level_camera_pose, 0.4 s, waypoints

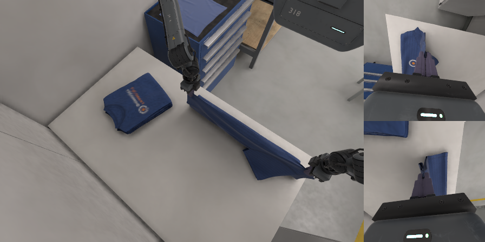R 5 845 526, 0 100 0, 63 0 78, 4. L 497 847 127, 0 100 -1, -63 -1 -78, 5. Base. Camera 1029, -4 91 40, 100 5 0
R501711382500600500563500578004 L624712282500600499437499422005 B500500500

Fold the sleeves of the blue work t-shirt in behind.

R508703390500600500563500578000 L631703291500600500437500422003
